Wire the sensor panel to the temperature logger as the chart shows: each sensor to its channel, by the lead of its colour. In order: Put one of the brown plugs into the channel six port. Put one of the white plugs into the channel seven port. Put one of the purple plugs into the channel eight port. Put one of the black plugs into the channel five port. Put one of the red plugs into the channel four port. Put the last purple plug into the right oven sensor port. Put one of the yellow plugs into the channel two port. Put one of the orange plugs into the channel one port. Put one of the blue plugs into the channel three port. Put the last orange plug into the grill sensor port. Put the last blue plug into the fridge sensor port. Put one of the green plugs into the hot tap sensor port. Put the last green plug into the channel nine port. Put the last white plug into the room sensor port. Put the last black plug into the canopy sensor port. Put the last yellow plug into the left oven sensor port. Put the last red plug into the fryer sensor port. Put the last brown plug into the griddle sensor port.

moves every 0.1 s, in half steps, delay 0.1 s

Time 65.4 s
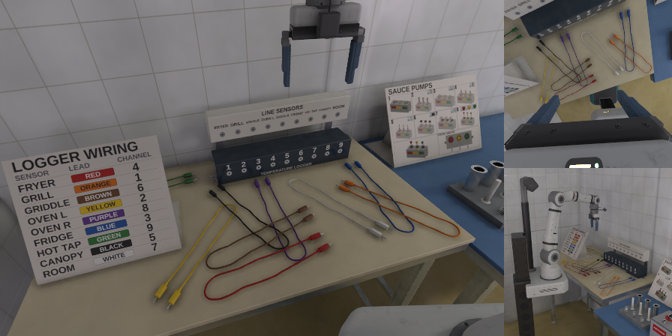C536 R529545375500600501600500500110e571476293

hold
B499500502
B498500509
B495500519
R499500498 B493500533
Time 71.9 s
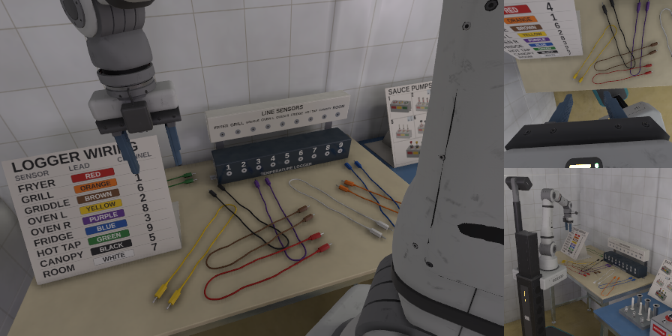C536 R458565338499600504597500525054e527475284

R586576562504548499500
R586576562504550499500
R588574561504550499500
R588574561506548498500
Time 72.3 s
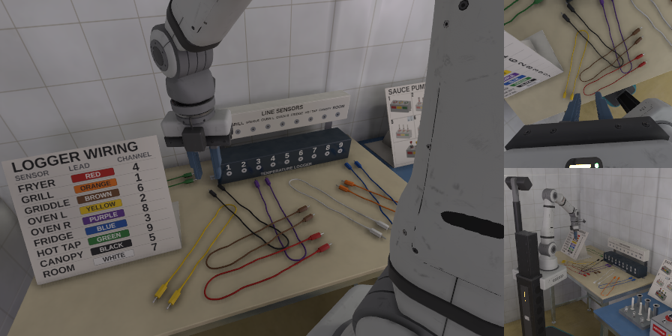C536 R475581351501600506600500491027e528475287

R588574561506548498500
R587574559506548498500
R588574561505548496500
R588576561503548497500
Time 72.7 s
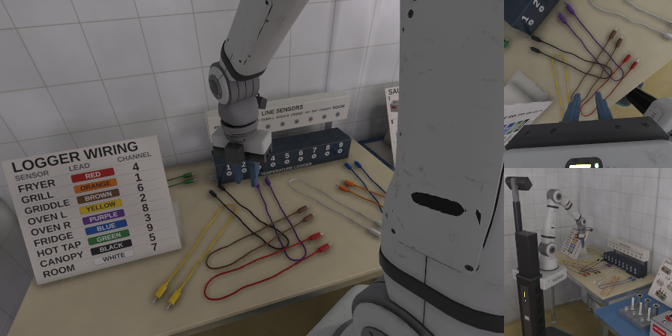C536 R493596363503600508591500458027e526477297

R586576562503550497500
R585576560503550497500
R585576560505548496500
R582578557503544495500
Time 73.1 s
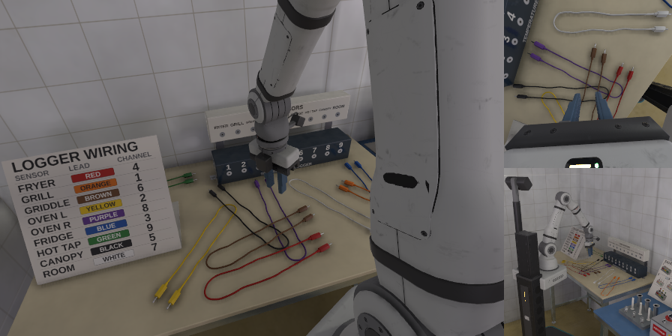C536 R510612376507599507571500429027e525482313

R577578554503542495500
R562570546503534497500
R548560535503526497500
R529546520501516498500
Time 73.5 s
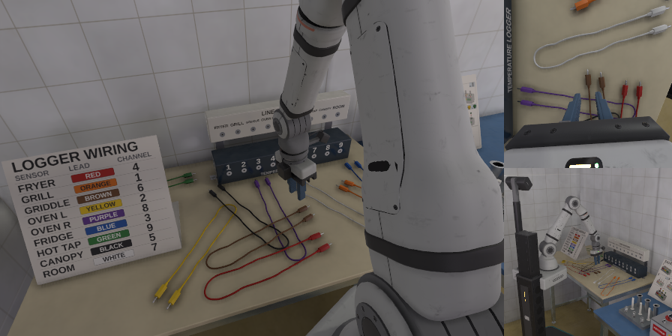C536 R525627386511599506549500413027e528491330

R516532512501510498500
R506516505502504499500
hold
R500500500
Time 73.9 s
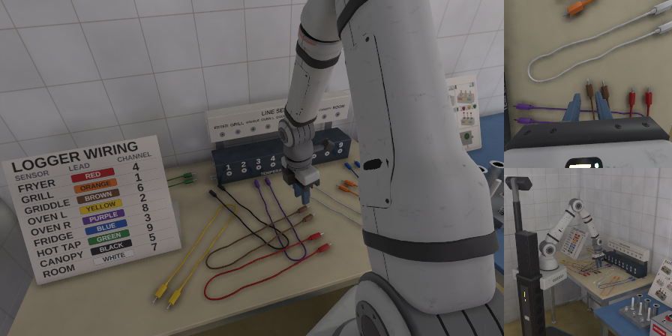C536 R528633388512599506544500410027e529495337

hold
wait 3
R499514498500494500500
R501528496500490500500
R500540494500490500500
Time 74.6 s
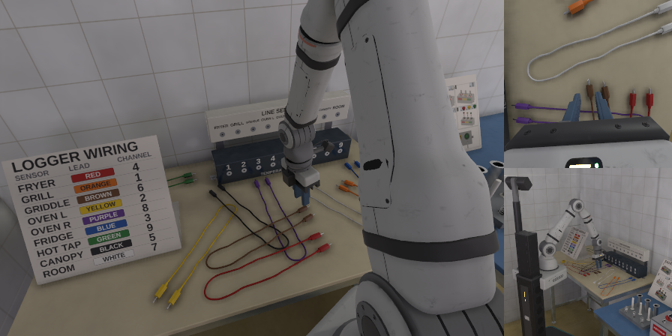C536 R528635388512599507546500411027e529496338

R501542496500492500500
R501536498
R500526500
R500512500
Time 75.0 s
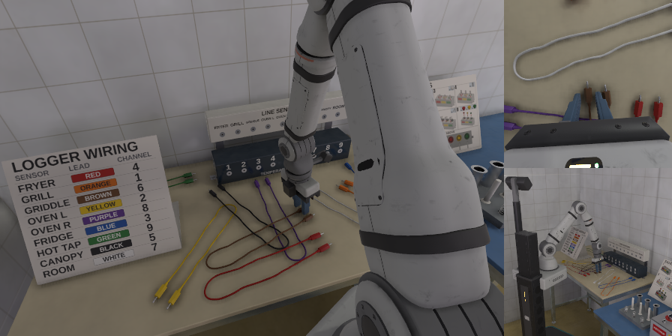C536 R528642387512599507550500414027e528500343

hold
hold
hold
R500500500500500500473
hold
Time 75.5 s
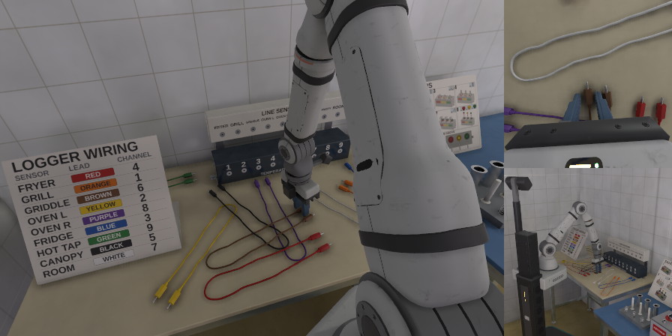C536 R528643387512599507550500413027e528501344

hold
hold
hold
hold
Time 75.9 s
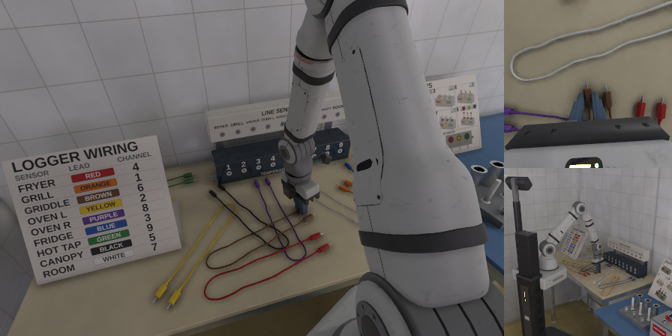C536 R528643387512599507550500413014e528501344

hold
hold
R502480506500494500500
R505456515500486500500
R511434536500468500500
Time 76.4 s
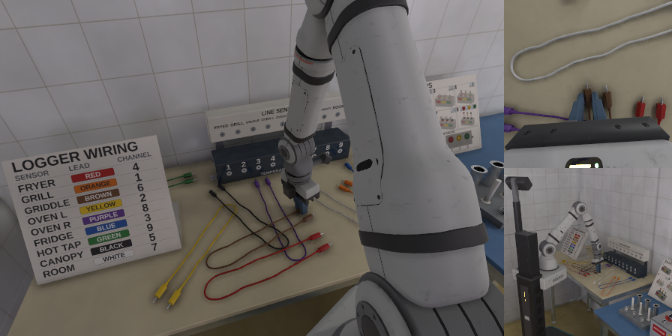C536 R528642388512599507551500414014e528501344

R517428555500450500500
R520432571500436500500
R522442579500430500500
R524462587502424499500
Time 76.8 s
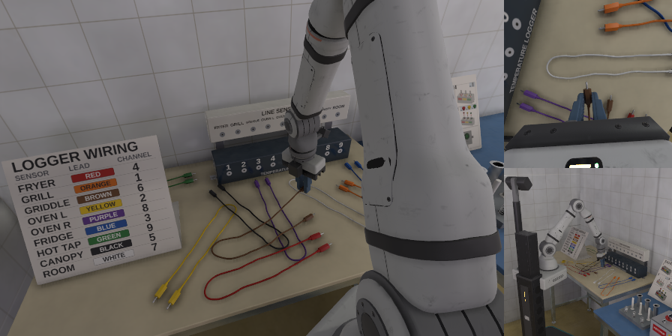C536 R531628398509599511575500434014e532495338

R525484591502420499500
R523508589502420499500
R521526583502424501500
R518540572502434501500
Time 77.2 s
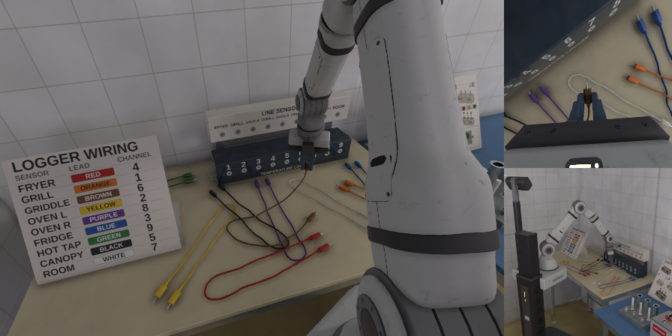C536 R536624416503599514599500483014e536499343

R516548558502444499500
R508542541502462499500
R504530526502478499500
R502514512
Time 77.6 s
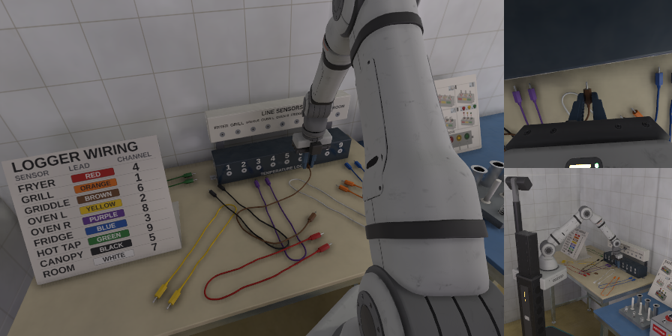C536 R538633428497599515598500522014e540510353

R501504502500498500500
hold
hold
R500500500
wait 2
R496498507
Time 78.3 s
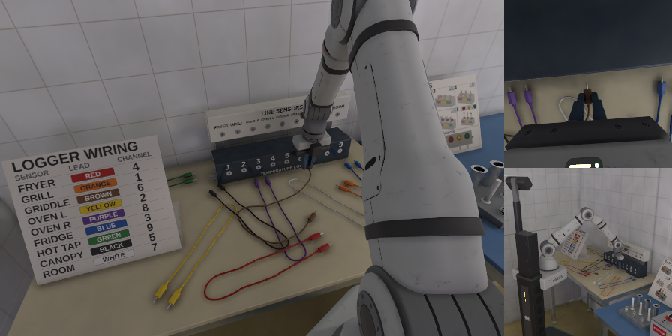C536 R539635430496599515597500526014e540512355

R491496513498498501500
R493498517
R494498514
R496498514
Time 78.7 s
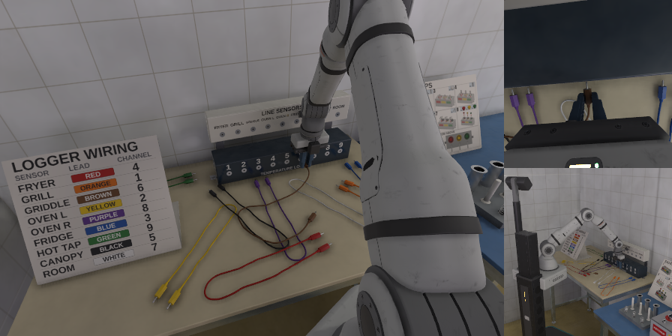C536 R537634432496599514596500526014e540513356

R498500513
R498500515
R496500516
R493500519
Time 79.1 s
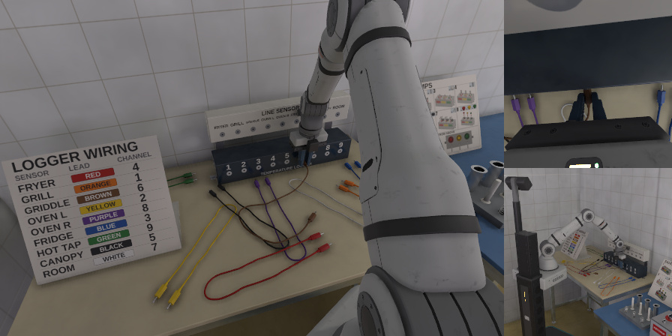C536 R537634434496599513596500526014e539515357

R494500521502500499500
R494500521
R494502523
hold
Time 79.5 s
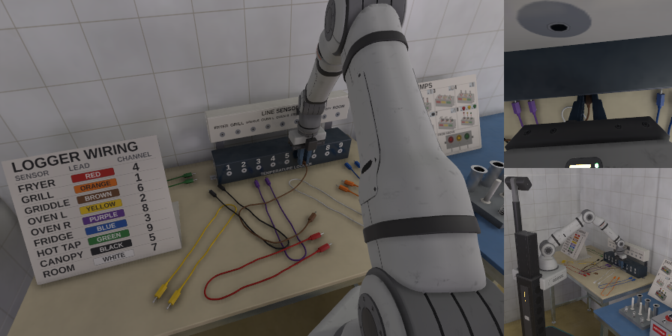C536 R536634437497599513596500526014e539517358

R496500514
R496500507
R499500502
R500500500
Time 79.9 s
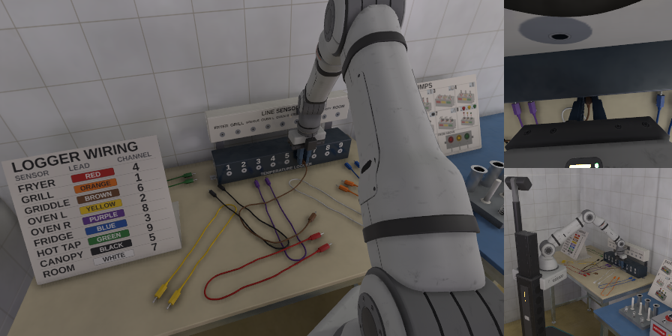C536 R536634437497599513596500526014e539516358

R499500498
R499500496
hold
hold
R499500496498500501513
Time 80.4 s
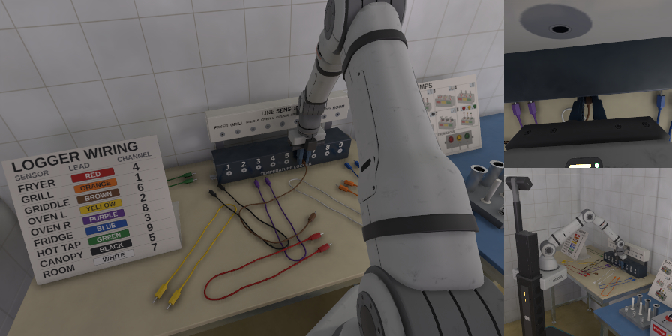C536 R536634437496599515596500526014e539516358

hold
hold
hold
R503488497
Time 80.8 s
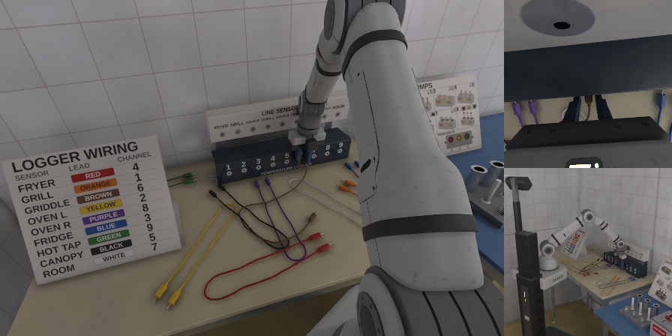C536 R536634436496599514597500526027e539516358

R506468492500504500500
R509454483500514500500
R515452473500530500500
R524458463500546500500
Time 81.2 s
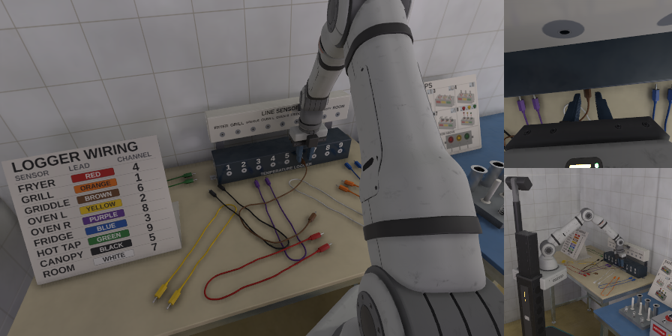C536 R537629435497599514597500522027e539512355

R535464452499562498500
R540472440499572498500
R543480435500578500500
R546488432498582501500
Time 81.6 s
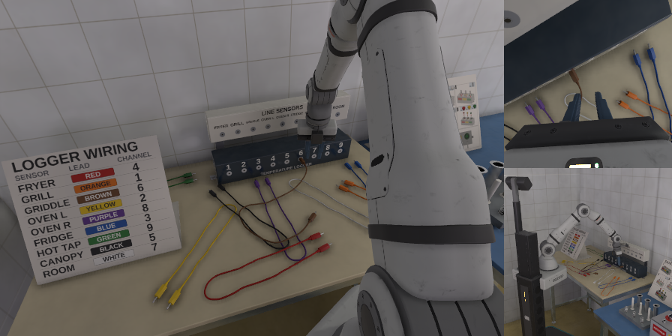C536 R544622425503599514598500482027e540503347

R548492431498582501500
R547494429498582499500
R547496427499582498500
R547498427499582498500
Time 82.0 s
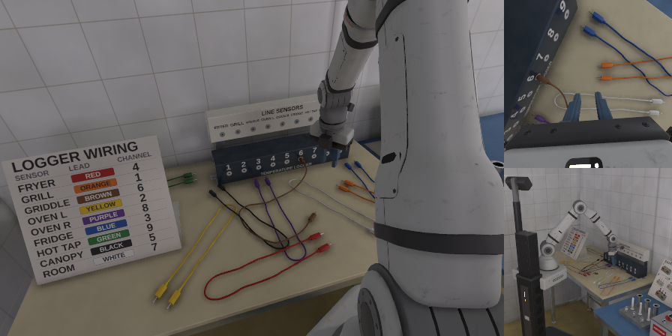C536 R553620411510599510573500431027e543497339

R545500428500582500500
R546498430498582501500
R545500428498582501500
R545504428499580498500
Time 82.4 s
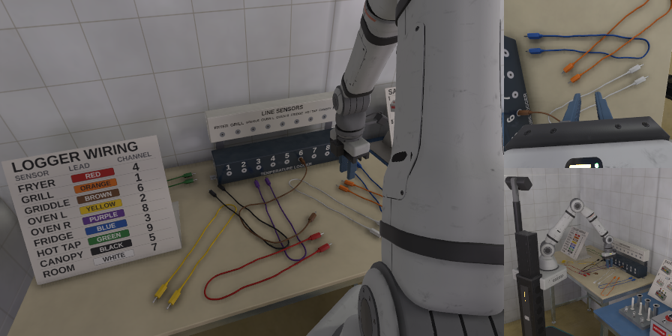C536 R563620397513599504523500403027e547492333

R545508428499580498500
R544514430498580501500
R542526431498580501500
R537536436499572498500
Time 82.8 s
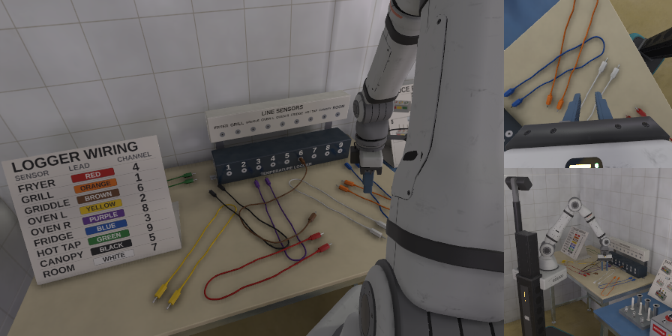C536 R572621382513599496467500406027e552490329

R530544447499560498500
R522544462500544500500
R514538477500528500500
R507524488500514500500
